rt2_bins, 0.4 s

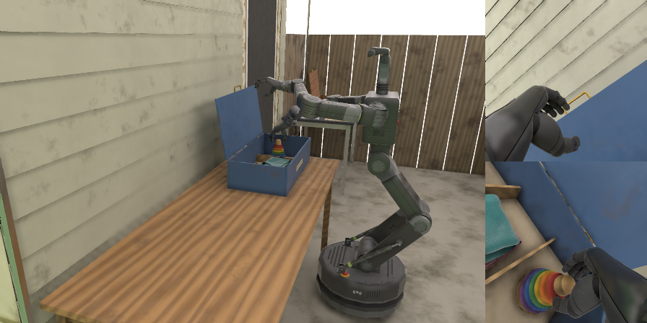R 600 -155 915, 3 -15 -99, 95 31 -2, 47, tips 15 16 125, 21 78 126, 4 79 126, -12 79 122, -27 81 110. L 656 74 1273, 79 0 -62, -62 0 -79, 50, tips 15 -14 125, 21 -79 125, 4 -79 125, -13 -80 121, -27 -82 109. Base. Camera -21 2176 1572, 33 -89 -31, -94 -35 1

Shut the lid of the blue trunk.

0 126 128 151 128 128 128 127 128 128 128 128 128 128 128 128 128 128 128 128 128 128 128 128 128 128 128 128 128 122 128 128 128 128 128 128 128 128 128 128 128 128 128 128 128 128 128 128
